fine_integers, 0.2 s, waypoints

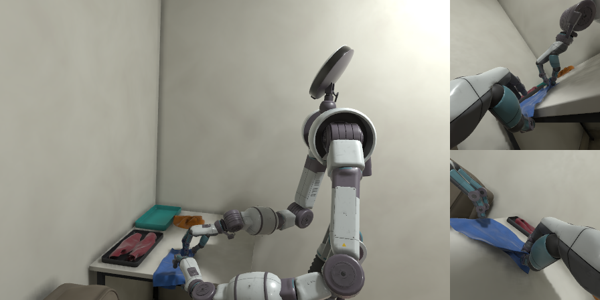R 616 103 24, 43 10 -90, 87 21 44, 0, tips 20 49 152, 27 65 155, 6 64 154. L 590 289 16, 51 -59 -63, -42 47 -78, 63, tips 21 -16 153, 30 -100 155, 5 -100 155. Base. Camera 266 1400 704, 16 -98 -14, -98 -17 6
61625,10276,2392,17398,22053,5111,0,1974,4936,15241,2748,6491,15459,574,6413,15418,59026,28859,1606,-9184,24247,-11613,6312,2108,-1604,15350,3003,-9954,15476,549,-9959,15472,0,0,0

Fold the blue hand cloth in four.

61642,10279,2296,17401,22054,5110,0,2434,6980,14425,2855,4897,14806,622,5723,15096,59047,28975,2455,-9311,24537,-11228,5591,2208,-2304,15250,3003,-9554,15376,550,-9759,15372,-3,12,2
